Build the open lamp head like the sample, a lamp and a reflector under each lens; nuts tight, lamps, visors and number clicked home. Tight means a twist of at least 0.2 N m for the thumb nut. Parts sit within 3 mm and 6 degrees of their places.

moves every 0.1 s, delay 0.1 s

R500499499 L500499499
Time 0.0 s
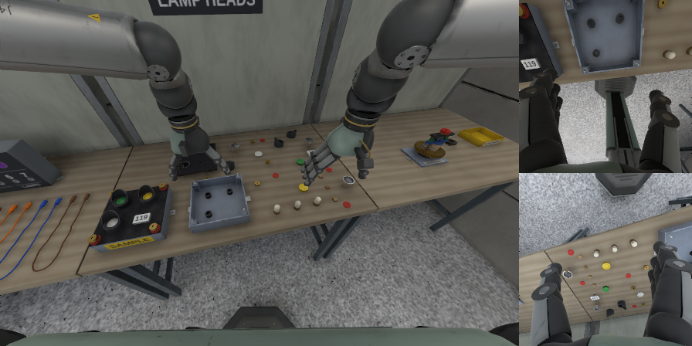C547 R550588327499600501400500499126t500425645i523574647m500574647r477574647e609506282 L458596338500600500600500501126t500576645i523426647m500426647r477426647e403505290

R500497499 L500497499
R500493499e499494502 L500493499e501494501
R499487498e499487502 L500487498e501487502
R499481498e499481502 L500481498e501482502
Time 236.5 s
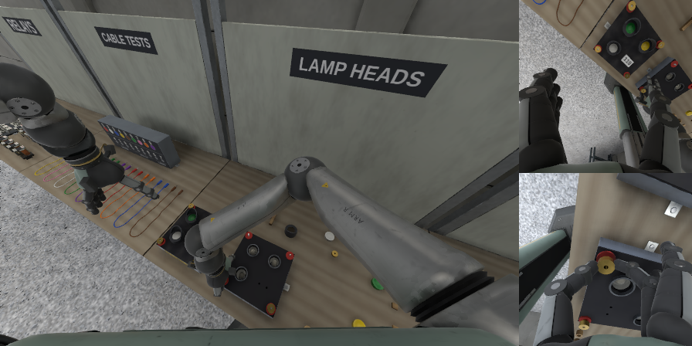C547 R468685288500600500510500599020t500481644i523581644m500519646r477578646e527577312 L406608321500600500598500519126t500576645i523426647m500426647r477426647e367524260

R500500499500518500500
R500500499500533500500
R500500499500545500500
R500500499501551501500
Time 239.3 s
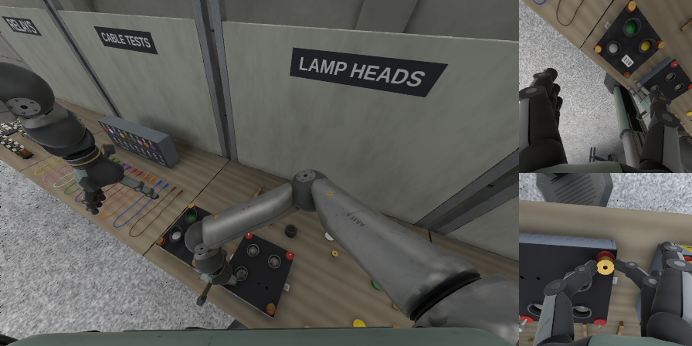C547 R468685288500600500409500541020t500480645i523581644m500518646r477578646e531587310 L406607321500600500598500519126t500576645i523426647m500426647r477426647e367524260

R500499498500548501500e504513496
R500499498500531500500
hold
hold
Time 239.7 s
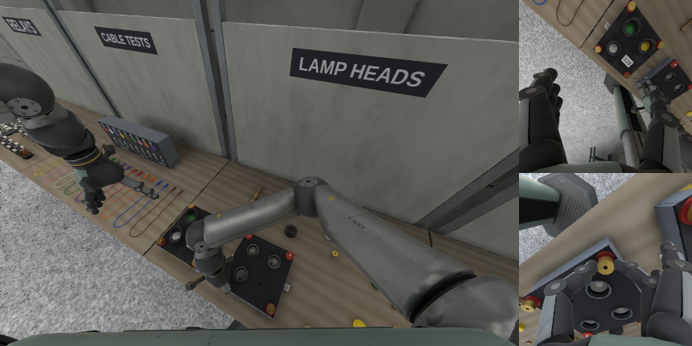C547 R468685288500600500445500583020t500481645i523581644m500518646r477578646e533591309 L406608321500600500598500519126t500576645i523426647m500426647r477426647e367524259

hold
R500500498500498501500t500510497m500486495
R500500499500496501500t500503499m500495499
R500500499500491500500t500499500m500501500
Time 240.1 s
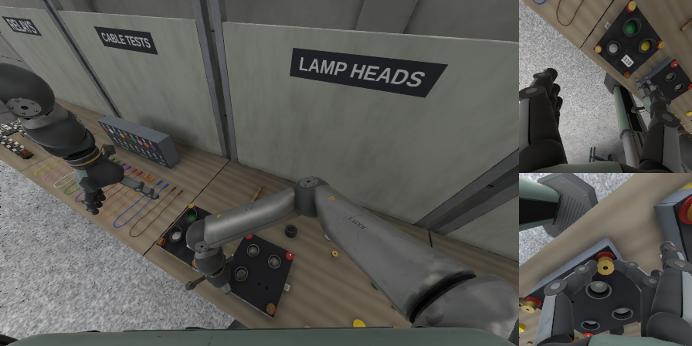C547 R468685288499600500443500582020t500480645i523581644m500518646r477578646e533591309 L406608321500600500598500519126t500576645i523426647m500426647r477426647e367524260

R499500499500483500500
R500500499500468500500t500499500
R501500500501454500500m500501500
R502500501501447500500t500497500m500503500e493482504
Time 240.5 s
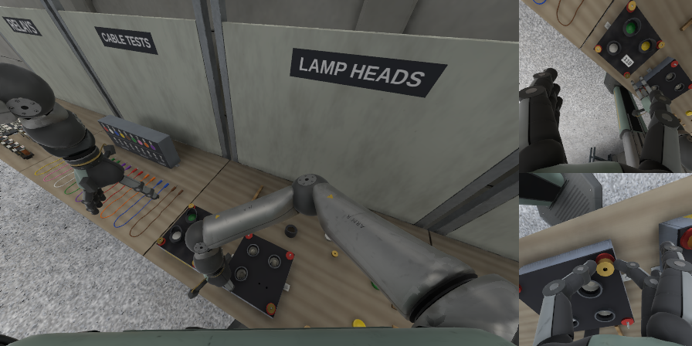C547 R468685288500600500418500557024t500478645i523581644m500519646r477578646e532589310 L406608321500600500598500519126t500576645i523426647m500426647r477426647e368524260

R502499500500447500500t500497500
R501499499500446500500t500497499
R502499499500446500500t500499500
R501499499500446500500i500509495m500501500r500510495e495490501
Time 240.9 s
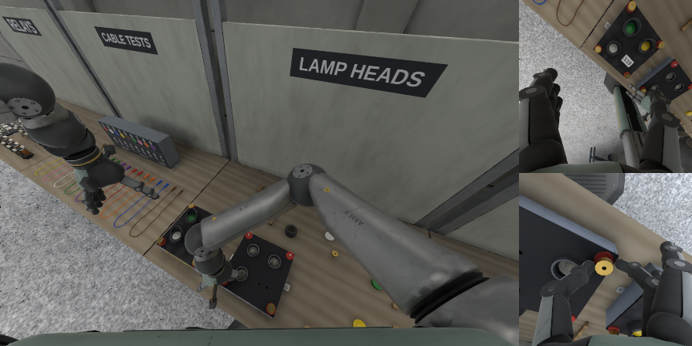C547 R468685288500600500405500470030t500475645i523581644m500522646r477578646e529580311 L406608321500600500598500519126t500576645i523426647m500426647r477426647e368524260

R501499499500447500500i500513492m500501500r500517490e496495500
R501500499500446500500i500516489m500502500r500517489e499499500
R501499499500446500500i500513490r500515489e501501500
R502499499500447500500t500499500r500510492e499499500
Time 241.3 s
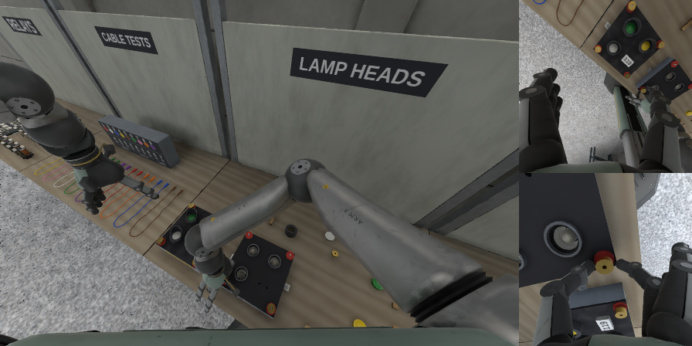C547 R468685288499600500456500410031t500475645i523597634m500524646r477595635e528579312 L406607321500600500598500519126t500576645i523426647m500426647r477426647e368524260

R501499499500447500500i500505495r500507495e499502499
R501500499500446500500i500503497r500504497e499501499
R501500499500446500500e498500499
R501499499500446500500e500501500
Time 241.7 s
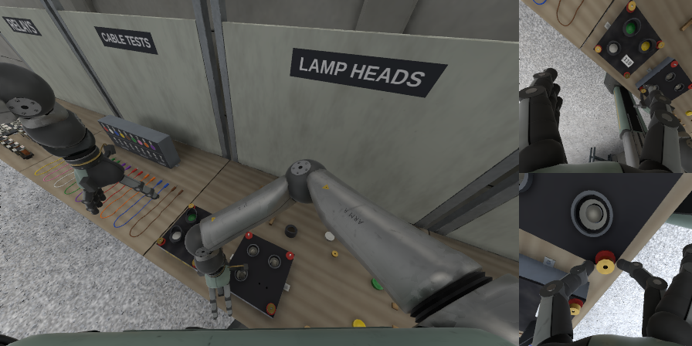C547 R468685288500600500533500406032t500474645i523602630m500524646r477603629e528579311 L406608321500600500598500519126t500576645i523426647m500426647r477426647e368524260

R501499499500445500500e499500500
R501499499500446500500e501501500
R501499499500447500500e498500499
R501500499500446500500e500500500
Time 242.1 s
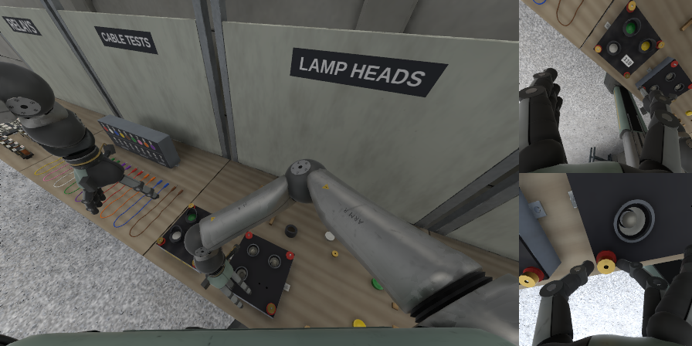C547 R468685288500600500587500450032t500474645i523602629m500524646r477603629e528579311 L406607321500600500598500519126t500576645i523426647m500426647r477426647e368524260

R501500499500446501500e501502500
R501499499500446501500e500500500
R501499499500446500500e499501499
R501499499501446500500e498500499
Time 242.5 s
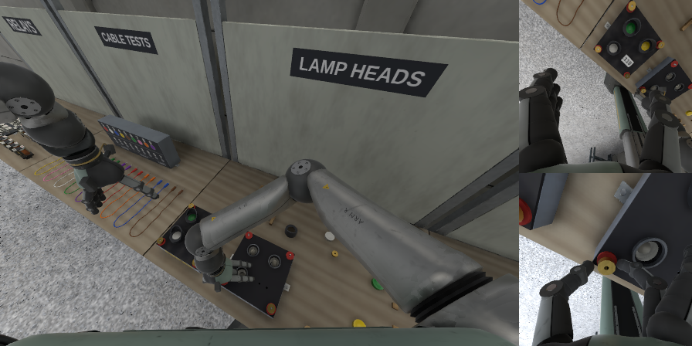C547 R468685288500600500596500529032t500474645i523602629m500524646r477603629e528579312 L406608321500600500598500519126t500576645i523426647m500426647r477426647e368524260

R501499499500447500500e500501500
R501499499500446500500e499498500
R502500499500446500500e499498500
R501499499500447500500
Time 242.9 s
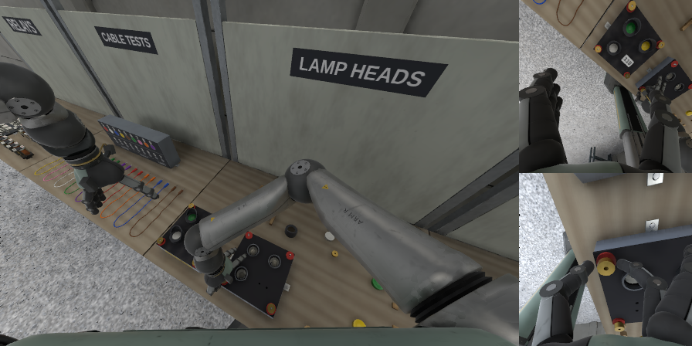C547 R468685288500600500546500589032t500474645i523602629m500524646r477603629e528579311 L406608321500600500598500519126t500576645i523426647m500426647r477426647e368524260

R501499499500450500500
R501499499500468500500
hold
hold
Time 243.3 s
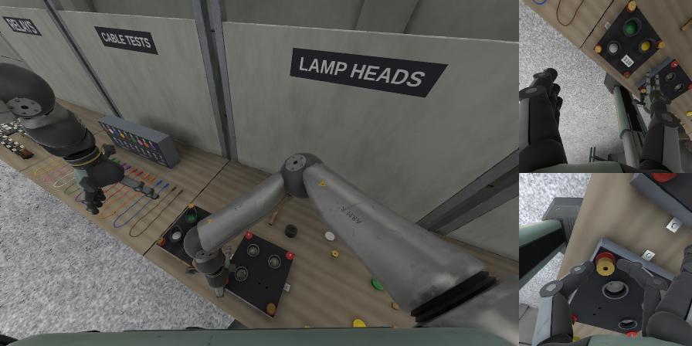C547 R468685288500600500489500599032t500474645i523602629m500524646r477603629e525574311 L406608321500600500598500519126t500576645i523426647m500426647r477426647e368524260

hold
R501499499500502501500t500504500m500497501
R501499499500503501500t500506500m500496501
R501499499500506500500m500495500
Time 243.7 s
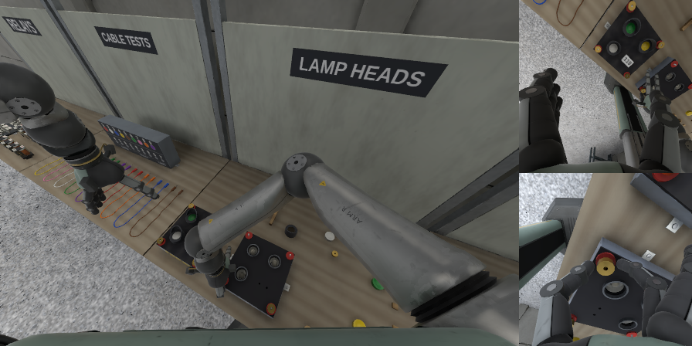C547 R468685288499600500491500600030t500475645i523602629m500523647r477603629e526574311 L406608321500600500598500519126t500576645i523426647m500426647r477426647e368524260

R501499499500509500500t500505500m500494500
R501499499500517500500t500505500m500494500
R501499499500526500500t500502499m500497499
R501500499500537500500t500507498i500498502m500489496r500498502
